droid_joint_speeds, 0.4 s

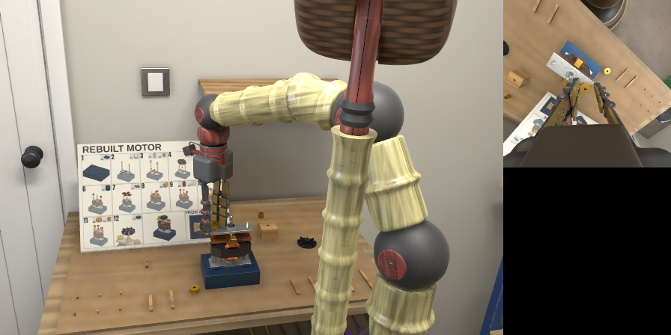R joints -16 0 20 89 -1 71 168, 532 145 180, 0 -1 -100, -48 88 -1, 31. Torso joints 23. Base. Camera -439 520 766, 83 -40 -39, -42 -91 5

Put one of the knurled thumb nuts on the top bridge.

[0.00, 0.00, -0.01, -0.01, -0.01, 0.02, -0.54, 0.77, 0.000, 0.000, 0.000, 0.000]
